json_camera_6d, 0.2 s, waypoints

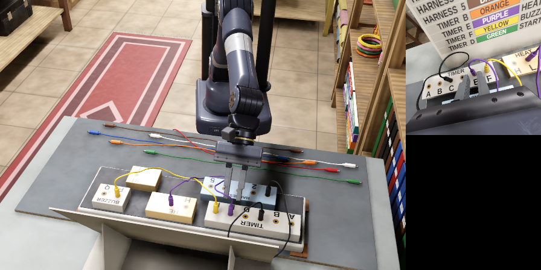R 71 142 1064, -15 99 -7, -98 -14 15, 19. Base. Camera 1022, 1 -77 -64
{"arm": {"position": [0.071, 0.142, 1.064], "rotation": [-0.137, -0.088, -0.987, -0.979, -0.139, 0.149], "gripper": 0.019}, "base": [0.000, 0.000, 0.000]}

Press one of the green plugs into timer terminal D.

{"arm": {"position": [0.101, 0.064, 1.064], "rotation": [-0.285, -0.015, -0.958, -0.949, -0.133, 0.284], "gripper": 0.022}, "base": [0.000, 0.000, -0.001]}
